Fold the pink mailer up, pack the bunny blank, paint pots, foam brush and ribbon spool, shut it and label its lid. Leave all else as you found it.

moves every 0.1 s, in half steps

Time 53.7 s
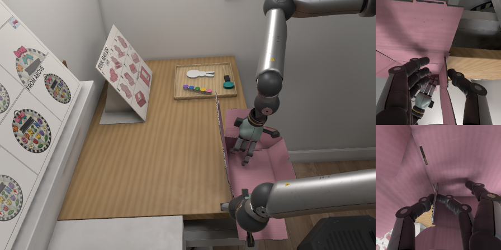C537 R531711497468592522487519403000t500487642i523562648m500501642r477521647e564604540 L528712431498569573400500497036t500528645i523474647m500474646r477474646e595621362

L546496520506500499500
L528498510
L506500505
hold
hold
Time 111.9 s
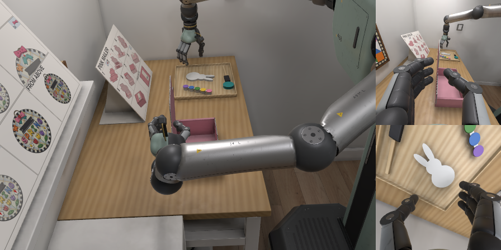C537 R489696644501600500421500438084t500449645i523550647m500550647r477549646e553604612 L478655456495511599600500505020t500520645i523482646m500482646r477483646e557623391

R509496495
hold
hold
L504498501
hold
hold
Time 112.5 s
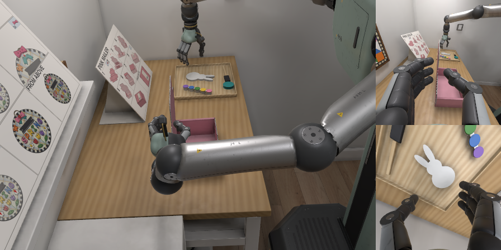C537 R489696644501600500421500438084t500449645i523550647m500550647r477549646e554604613 L478655456495511599600500505020t500520645i523482646m500482646r477483646e557623391

R505514488500508500500
R503536477500516500500
R504550473500518500500
R502552476502516501500
R504550483502510501500
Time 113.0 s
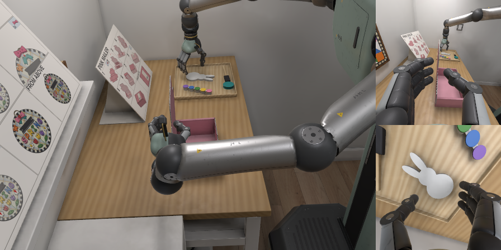C537 R489708639501600500414501449084t500449645i523550647m500550647r477549646e554609612 L478655456495511599600499505020t500520645i523482646m500482646r477483646e557623391

R505546491499504502500
R504540495
R503532497
R504518498
R504506498
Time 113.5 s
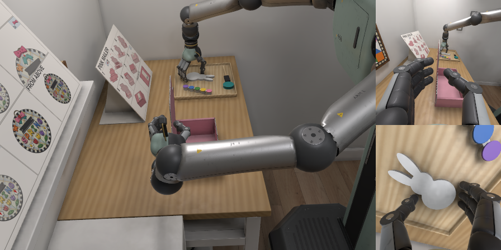C537 R489716639500600499413499450083t500449645i523550647m500550647r477549646e552617607 L478655455495511599600500505020t500520645i523482646m500482646r477483646e557623391

R507502498
hold
Ri500499500m500499500r500499500
Rt500504500i500496500m500496500r500495500
Ri500495500m500495500r500494500
Rt500505500i500495500m500495500
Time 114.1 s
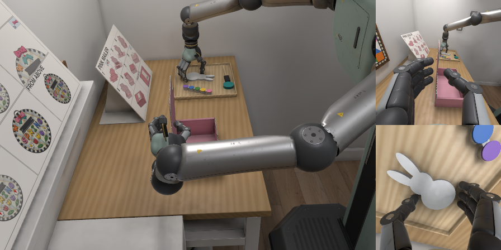C537 R488716638499600499413499450081t500450645i523548646m500548646r477547646e552617607 L478655455495511599600500505020t500520645i523482646m500482646r477483646e557623391

Ri500495500m500495500r500494500
Ri500495500m500495500r500494500
Rt500503500i500495500m500495500
Rt500503500i500495500m500495500r500495500
Rt500504500i500495500m500495500r500495500
Ri500495500m500495500r500495500
Rt500505500i500495500m500495500r500495500
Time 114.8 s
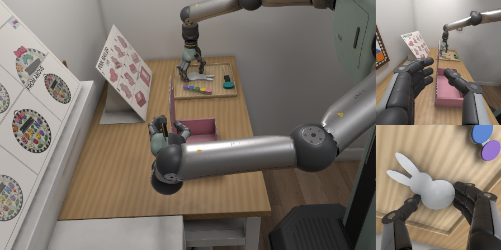C537 R488716638499600499413499450069t500455645i523540646m500542646r477539646e552617607 L478655455495511599600500505020t500520645i523482646m500482646r477483646e557623391

Rt500501500i500495500m500500501r500495500
Ri500495500r500495500
Rt500499500i500495500r500495500
Ri500500501r500495500
Ri500501500r500496500
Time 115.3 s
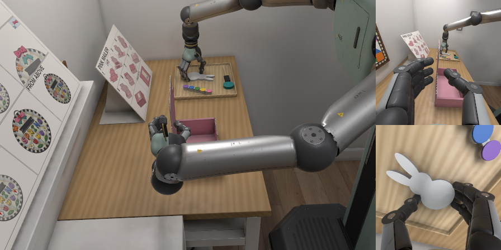C537 R488716639499600499413499450070t500454645i523537647m500542647r477533646e552617607 L478655455495511599600500505020t500520645i523482646m500482646r477483646e557623391

Rr500496500
Rr500496501
Rt500502500i500499500m500499500r500500501
Rt500506500i500496500m500497500r500499500
Rt500510499i500494499m500496499r500497499
Rt500511499m500495499
Rt500511499i500494499m500494499r500495499
R510494498i500493499m500494500
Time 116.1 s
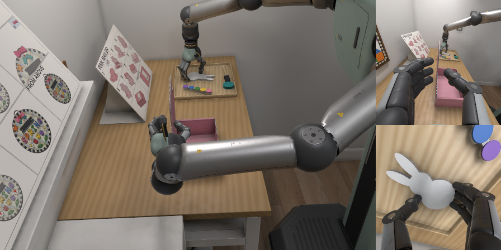C537 R488716638499600499413499450067t500456645i523537646m500541646r477531646e552617607 L478655456495511599600500505020t500520645i523482646m500482646r477483646e557623391

R510484498
R507472498
R507460498
R505454497
R505452497
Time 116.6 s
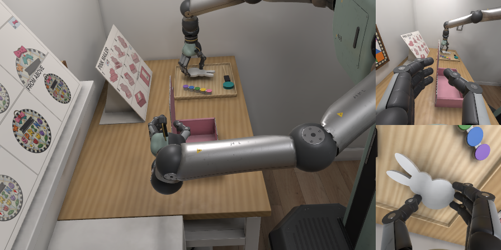C537 R489710639500600499413500450066t500456645i523536646m500540646r477530646e554611612 L478655456495511599600500505020t500520645i523482646m500482646r477483646e557623391

R505466497
R504484498
R504496498
hold
R505498497
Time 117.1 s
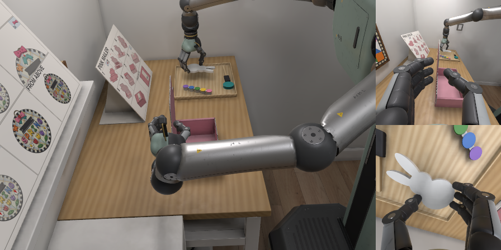C537 R489705639500600499413500450066t500456645i523536646m500540646r477530646e555609613 L478655456495511599600499505020t500520645i523482646m500482646r477483646e557623391

hold
R504490483500498500500
R504468439500486500500
R505450400500472500500
R506450383500462500500e505458512
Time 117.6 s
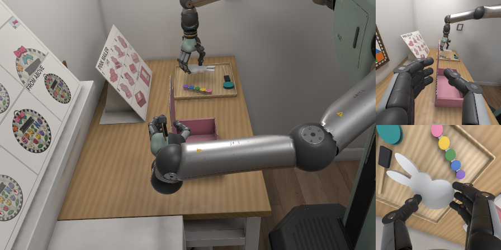C537 R489698624500600500422500438066t500456645i523536646m500540646r477530646e559604618 L478655456495511599600500505020t500520645i523482646m500482646r477483646e557623391

R504458379500458500500e494458492
R503468373500452500500e482466478
R502474372498448499500e473478467
R502476372498448499500e466474459
R504478376498448499500e464470452
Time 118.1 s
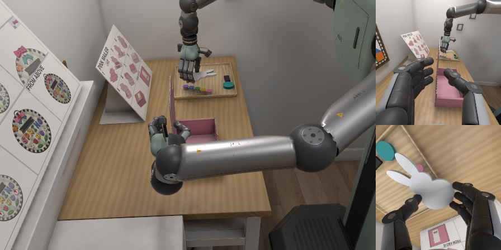C537 R489690589500600500458500409066t500456645i523536646m500540646r477530646e555594614 L478655456495511599600499505020t500520645i523482646m500482646r477483646e557623391

R502478372498446499500e461472444
R503486373500448500500e458484437
R501488373500448500500
R502492375500448500500
R502494372498448499500
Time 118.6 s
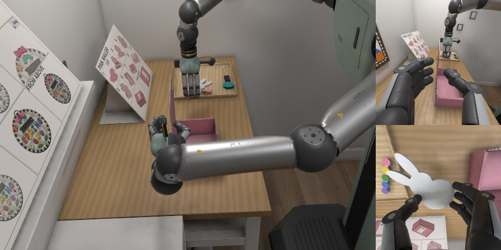C537 R489687554500600501508500400066t500456645i523536646m500540646r477530646e545589598 L478655455495511599600500505020t500520645i523482646m500482646r477483646e557623391

R502498375498450499500
R502500378499454502500e467496408
R503500383499460502500e472494405
R502498393500472500500
R502500400500482500500
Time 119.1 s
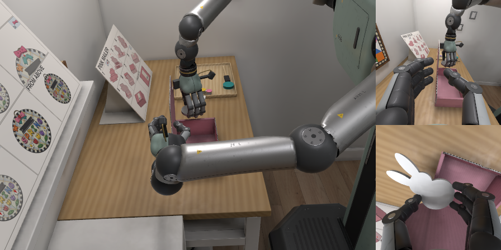C537 R489687524501600501542500409066t500456645i523536646m500540646r477530646e537588574 L478655455495511599600500505020t500520645i523482646m500482646r477483646e557623391

R502502406499490502500
R503502412499494502500
R502502413
R501502426
R503500461
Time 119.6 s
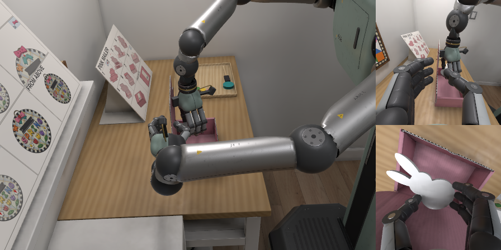C537 R489688499500600501547500412066t500456645i523536646m500540646r477530646e536591552 L478656455495511599600500505020t500520645i523482646m500482646r477483646e557623391

hold
hold
hold
hold
R503498500
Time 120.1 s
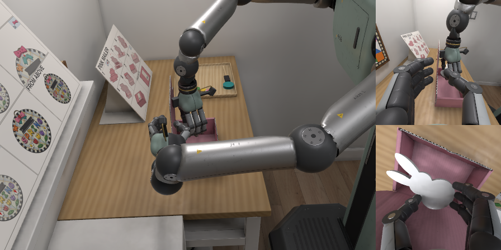C537 R489688498500600500547500412066t500456645i523536646m500540646r477530646e536591551 L478656455495511599600499505020t500520645i523482646m500482646r477483646e557623391

R500500503
hold
R501498506
hold
hold
hold
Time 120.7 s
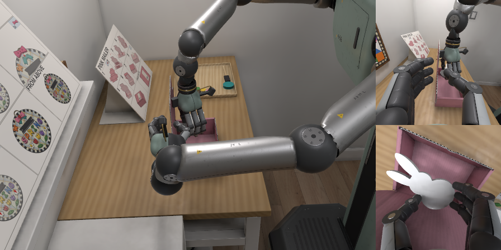C537 R489688499500600500547500412066t500456645i523536646m500540646r477530646e536592551 L478655455495511599600500505020t500520645i523482646m500482646r477483646e557623391

R508524506500502500500
R514548511500504500500
R512560510
R506560505
R504562501
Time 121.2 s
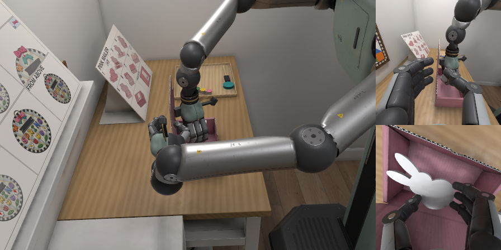C537 R490701500501600500545500411066t500456645i523536646m500540646r477530646e535599551 L478656455495511599600500505020t500520645i523482646m500482646r477483646e557623391

R503560500
R503552503e502536481
R503544503e502526478
R503534503
R503522503
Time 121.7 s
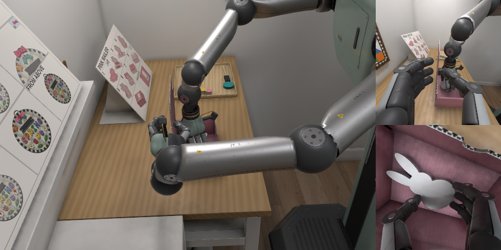C537 R490715500500600501545500411066t500456645i523536646m500540646r477530646e536607547 L478655455495511599600500505020t500520645i523482646m500482646r477483646e557623391

R503512503
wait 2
Rt500505500i500497500m500498500r500497500
Rt500499500i500499500m500499500r500499500
Ri500501500m500501500r500501500
hold
Rt500499500i500502500m500502500r500502500
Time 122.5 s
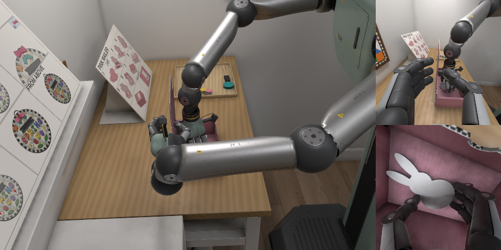C537 R490716500500600500545500411069t500454645i523538646m500541646r477532646e536609547 L478656455495511599600500505020t500520645i523482646m500482646r477483646e557623391

Ri500502500m500502500r500502500
Rt500495500i500505500m500506500r500507500
Rt500492500i500510500m500511500r500515500
Rt500494500m500511500r500521500
Rt500497500m500510500r500520499
Rt500501500i500503500m500502500r500516499
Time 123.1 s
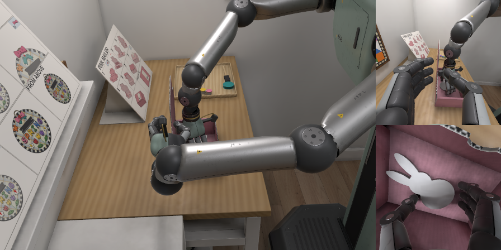C537 R490717500500600500545500411087t500448645i523547646m500553646r477552646e536609547 L478655455495511599600500505020t500520645i523482646m500482646r477483646e557623391

Rt500502500m500497500r500505500
Rm500495500r500496501
Rm500495500r500492501
Rm500496500
Rr500495500
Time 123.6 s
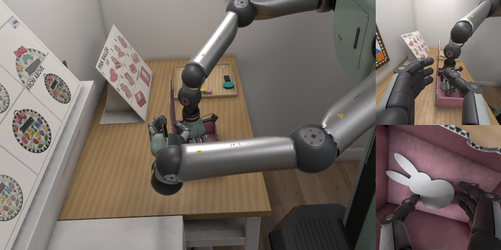C537 R491716500500600500545500411080t500450645i523548646m500548646r477551646e536609547 L478655455495511599600500505020t500520645i523482646m500482646r477483646e557623391

R503478503m500500501r500496500
R503446503m500501500
R501422506500502500500r500499500
R502418510
R505424525500502500500r500501500
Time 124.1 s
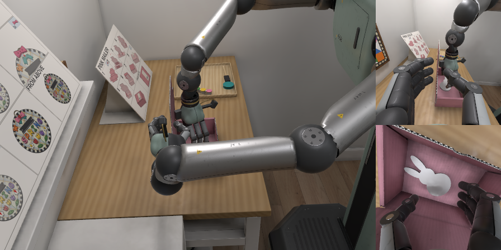C537 R491700501500600500544500410081t500449645i523548646m500548646r477548646e535599552 L478655455495511599600500505020t500520645i523482646m500482646r477483646e557623391

R506436549500504500500
R505448576498508499500
R506460603500512497500
R506470619501516498500e515474592
R508478623500522500500e520480592
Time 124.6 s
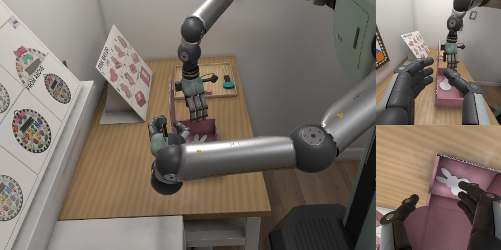C537 R491688526500600500534500406081t500449645i523548646m500548646r477548646e537590574 L478655455495511599600499505020t500520645i523482646m500482646r477483646e557623391

R508484626500530500500e526492594
R509494624500534500500e530500587
R508498626501538498500
R507498627501540498500
R506498624500538500500
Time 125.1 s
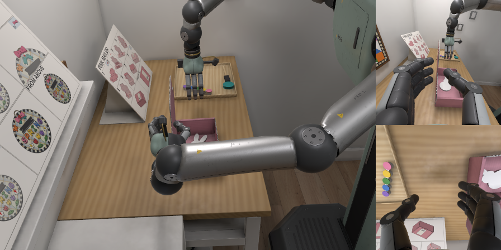C537 R492687561500600500500500400081t500449645i523548646m500548646r477548646e546589600 L478655455495511599600500505020t500520645i523482646m500482646r477483646e557623391

R507498627500540500500
R508498623500538500500e538504555
R508498623500538500500e537504549
R506506616500536500500e531510538
R507520604500530500500e521514525
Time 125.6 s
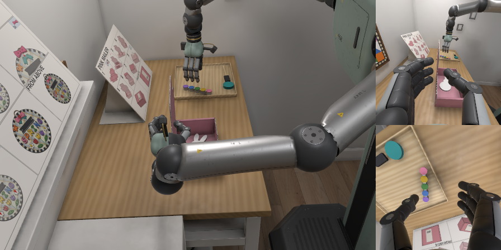C537 R494688595501600499465499406081t500449645i523548646m500548646r477548646e558591617 L478655456495511599600500505020t500520645i523482646m500482646r477483646e557623391

R505536585502518501500e511520515
R505552563502508501500
R504548539
R503524518
hold
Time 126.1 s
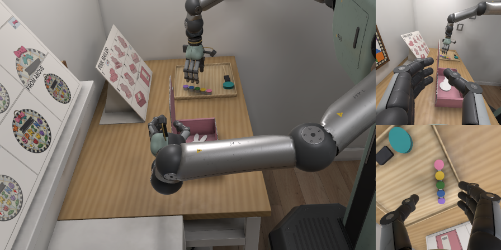C537 R494698607500600499459500409081t500449645i523548646m500548646r477548646e561596620 L478655456495511599600499505020t500520645i523482646m500482646r477483646e557623391

hold
hold
hold
R504504498t500502500i500498500m500498500r500498500
R503508497t500506500i500494500m500494500r500494500
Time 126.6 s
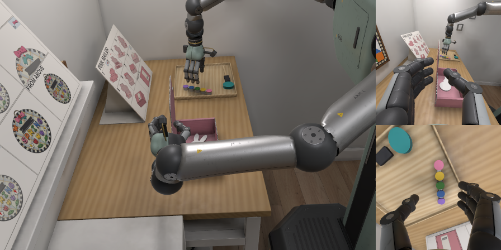C537 R494699607500600500459500409080t500450645i523547646m500548646r477548646e561596620 L478655456495511599600499505020t500520645i523482646m500482646r477483646e557623391

R503510497t500509500i500491500m500491500r500491500
R503510497t500511500i500489500m500489500r500489500
R504510498t500509500i500488500m500488500r500488500
R503510497t500507500i500489500m500488500r500488500
R503510497t500508500i500495500m500495500r500495500
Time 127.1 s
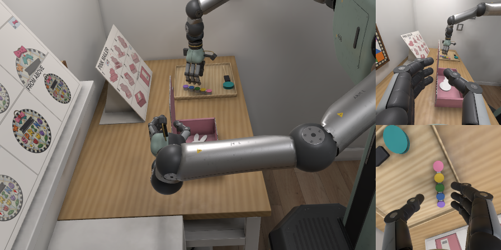C537 R494702606500600500459500409053t500462645i523532646m500532646r477532647e560598620 L478655456495511599600500505020t500520645i523482646m500482646r477483646e557623391

R503510497t500505500i500495500m500495500r500495500
R504516498t500505500
R504522498t500502500i500500501m500500501r500500501
R503532500t500504500i500499500m500498500r500498500
R500540500t500501500m500499500r500499500
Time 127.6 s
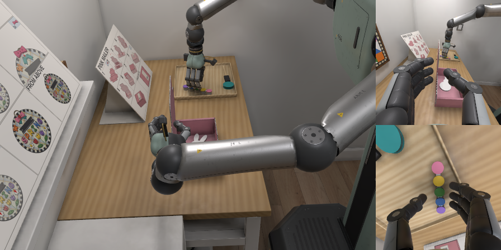C537 R494709606500600500459500409045t500467645i523530647m500530647r477530647e559601619 L478655456495511599600500505020t500520645i523482646m500482646r477483646e557623391

R503538500t500502500
R503530500t500505499i500497499m500497499r500497499
R503514500t500502500i500499500m500499500r500499500
Rm500501500r500501500
Rm500501500r500501500
Ri500501500m500501500r500501500
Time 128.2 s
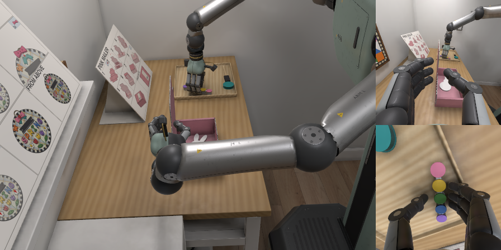C537 R494715606500600500459500409042t500469645i523529646m500529646r477529646e558605617 L478655456495511599600499505020t500520645i523482646m500482646r477483646e557623391

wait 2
Rt500503500i500496500m500497500r500497500
Rt500505500i500495500m500495500r500495500
Rt500505500
Rt500505500i500495500m500495500r500495500
Rt500505500i500495500m500495500r500495500
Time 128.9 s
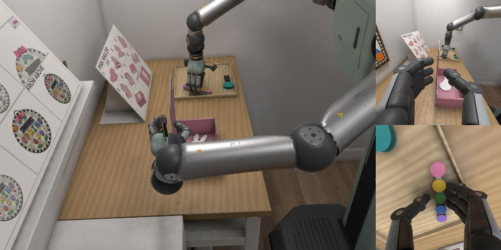C537 R494715606500600500459500409031t500475645i523523646m500523646r477523646e558605617 L478655456495511599600500505020t500520645i523482646m500482646r477483646e557623391

Rt500505500i500495500m500495500r500495500
Rt500505500i500495500m500495500r500495500
Rt500505500i500495500m500495500r500495500
Rt500505500i500495500m500495500r500495500
Rt500499500i500499500m500501500r500495500
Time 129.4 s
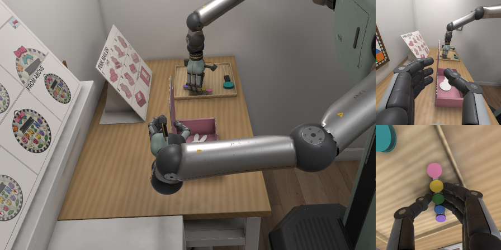C537 R494715606500600500459500409022t500479645i523518647m500518647r477517647e558605617 L478655456495511599600500505020t500520645i523482646m500482646r477483646e557623391

Rt500503499m500499500r500499500
Rt500507498i500498499m500497499r500499499
Rt500512496i500495498m500495498r500498498
Rm500495498r500496498
R501494498i500494498m500494498r500495498
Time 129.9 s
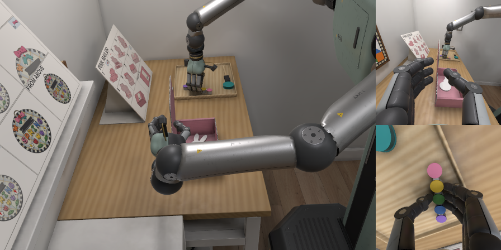C537 R494715606500600500459500409020t500481645i523518646m500518646r477517646e558605617 L478655456495511599600500505020t500520645i523482646m500482646r477483646e557623391

R501484498
R503472500
R503464500r500495499
R503456500
R503452500
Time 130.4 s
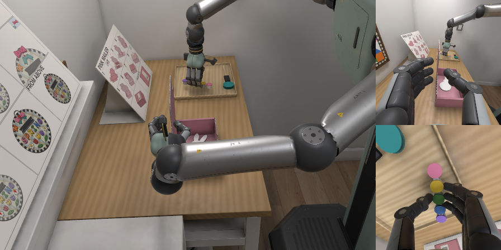C537 R494706606500600500459500409020t500480645i523517646m500518646r477517646e559601619 L478655456495511599600500505020t500520645i523482646m500482646r477483646e557623391

R503464500
R501482498
hold
hold
R503498500
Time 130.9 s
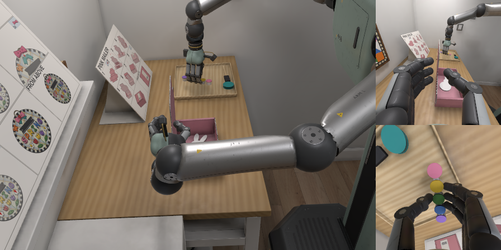C537 R494703606500600500459500409020t500480645i523517646m500518646r477517646e560599620 L478656456495511599600499505020t500520645i523482646m500482646r477483646e557623391

R505482475500490500500e490484487
R502452432500472500500
R500438396500452500500
R501450382501436498500
R501464376500426500500
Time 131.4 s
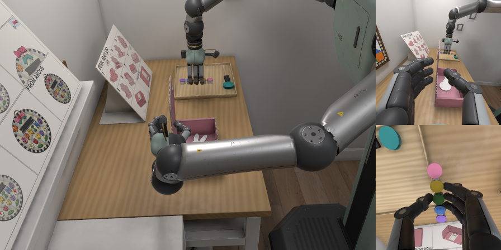C537 R494692583500600500499500400020t500480645i523517646m500518646r477517646e556592615 L478655455495511599600500505020t500520645i523482646m500482646r477483646e557623391

R501470376500422500500e457474439
R501476376500420500500e455472429
R501480379498422499500e456476422
R501486376498420499500
R501492379500422500500
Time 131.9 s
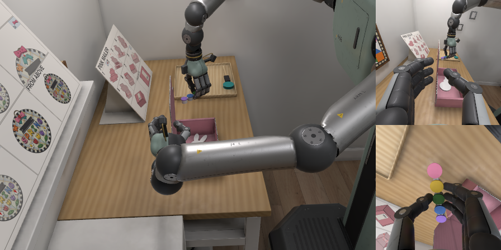C537 R494687552501600500563500422020t500480645i523517646m500518646r477517646e545585596 L478655455495511599600500505020t500520645i523482646m500482646r477483646e557623391

R501496379500426500500
R501500382498434499500
R501502392497450500500
R500502399499468502500e480502411
R501502408499484502500
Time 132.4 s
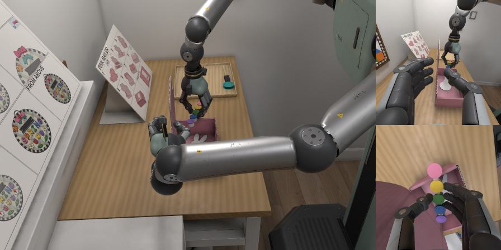C537 R494688521501600501594500466020t500480645i523517646m500518646r477517646e538584572 L478655455495511599600500505020t500520645i523482646m500482646r477483646e557623391

R500502412
R502504434
R503500471
R501498498
hold
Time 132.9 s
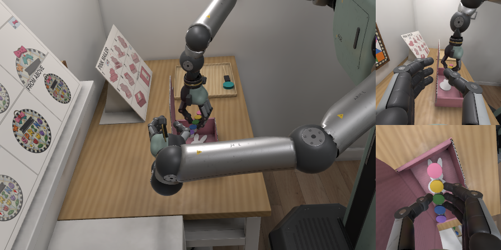C537 R494688507500600500595500468020t500480645i523517646m500518646r477517646e536586560 L478655455495511599600500505020t500520645i523482646m500482646r477483646e557623391

hold
hold
R506528499500498500500
R508556499500496500500
R507568501
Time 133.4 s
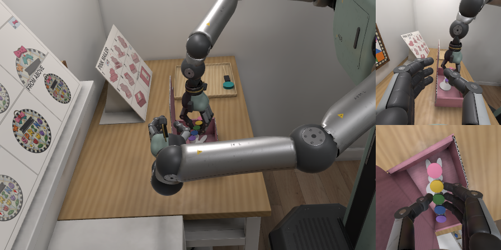C537 R494696506500600500595500470020t500480645i523517646m500518646r477517646e536590559 L478656455495511599600500505020t500520645i523482646m500482646r477483646e557623391

R503568503
R503564503
R503554503
R504540501
R502528501
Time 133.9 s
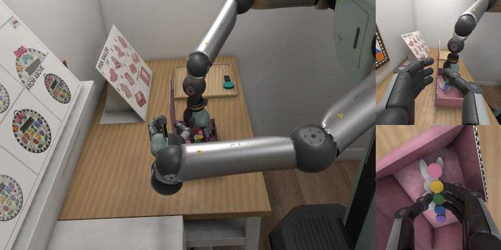C537 R494712506500600500595500469020t500480645i523517646m500518646r477517646e535601556 L478655455495511599600500505020t500520645i523482646m500482646r477483646e557623391

R500514503
hold
R503498503
hold
Rt500507497i500496499m500496499r500496499
Rt500503500i500499500m500499500r500499500
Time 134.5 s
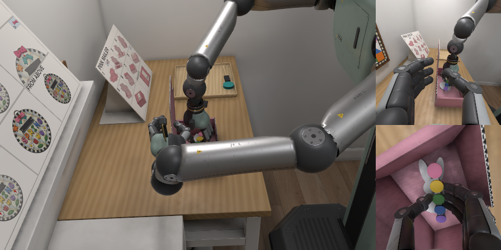C537 R494713506500600500595500469020t500480645i523517646m500518646r477517646e535602556 L478656455495511599600500505020t500520645i523482646m500482646r477483646e557623391

Rt500499500i500501500m500501500r500501500
hold
Rt500499500i500501500m500501500r500501500
Ri500501500m500501500r500501500
Rt500497500i500503500m500503500r500503500
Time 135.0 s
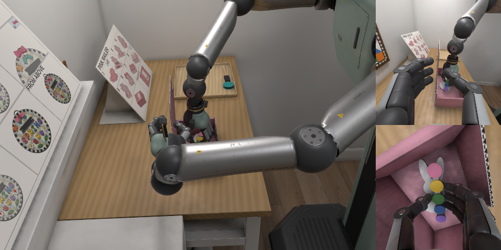C537 R494713506500600500595500469024t500478645i523519647m500520647r477518647e535602556 L478656455495511599600500505020t500520645i523482646m500482646r477483646e557623391

Rt500493499i500507500m500506500r500507500
Rt500491500i500509500m500509500r500510500
Rm500507500
Rt500496500
hold
Ri500501500
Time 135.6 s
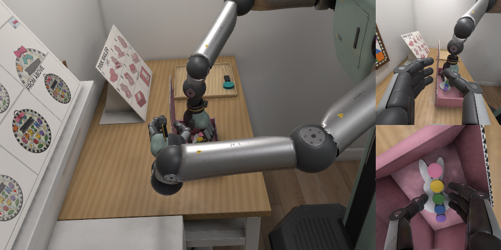C537 R494713506500600500595500469041t500470645i523529647m500529647r477529647e535602556 L478656455495511599600500505020t500520645i523482646m500482646r477483646e557623391

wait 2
R503496503
R503490503
R502462501e498472499
R502432504
R506420515
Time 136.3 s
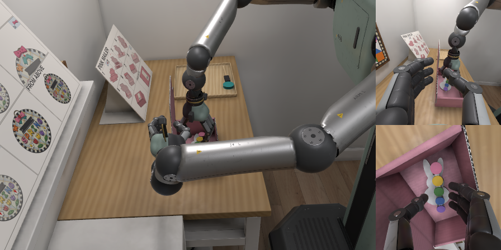C537 R494703507500600500595500469041t500470645i523529647m500529647r477529647e535596558 L478656455495511599600500505020t500520645i523482646m500482646r477483646e557623391

R513428531
R520442558501498498500
R527452584501496498500
R531464604500494500500
R537472616500494500500e531470604
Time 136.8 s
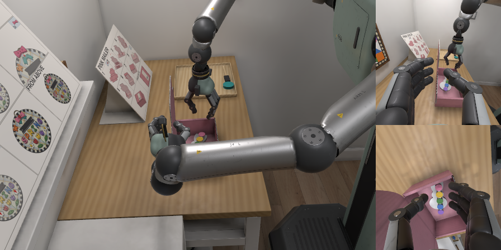C537 R500690527499600501596501473041t500470645i523529647m500529647r477529647e539584578 L478656455495511599600499505020t500520645i523482646m500482646r477483646e557623391

R540480621500492497500e538476601
R540484618500488497500e543482595
R539490623500486500500e550486593
R537496619500486500500e555506594
R539498620501484498500e560520594
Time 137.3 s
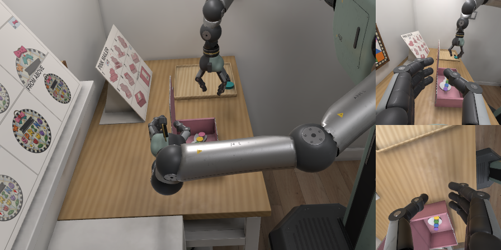C537 R510687560500600500599500485041t500470645i523529647m500529647r477529647e552580607 L478655455495511599600500505020t500520645i523482646m500482646r477483646e557623391

R540500624501484498500e568516587
R539498620500484500500e573518581
R537498619500484500500e579528578
R540500618500484500500e577524564
R538498617501484498500
